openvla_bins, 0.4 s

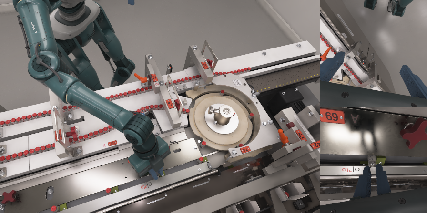R -9 210 672, 21 73 65, 77 -53 35, 12. L -67 -387 718, -7 50 86, 44 -76 48, 110. Camera 712, 7 -50 -86

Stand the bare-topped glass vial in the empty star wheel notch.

130 112 100 127 131 132 1 128 128 128 128 128 128 255
